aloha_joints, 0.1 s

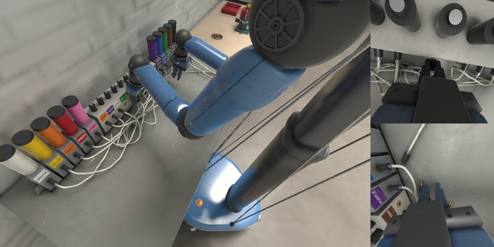R joints 0 3 103 -2 -97 86, 482 -221 905, 15 -3 -99, -99 -7 -15, 17. L joints -23 16 85 -7 -86 24, 558 42 907, 28 1 -96, 3 -100 0, 14. Torso joints 775. Base. Camera 99 460 1507, 25 -55 -80, -88 -47 5
[-0.398, 0.271, 1.484, -0.116, -1.499, 0.427, 0.15, -0.003, 0.045, 1.791, -0.030, -1.688, 1.498, 0.18, 0.775, 0.000, 0.000, 0.000]

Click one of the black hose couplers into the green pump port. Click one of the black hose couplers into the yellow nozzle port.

[-0.386, 0.304, 1.437, -0.112, -1.484, 0.417, 0.00, -0.003, 0.049, 1.786, -0.030, -1.688, 1.499, 0.18, 0.775, 0.000, 0.000, 0.000]
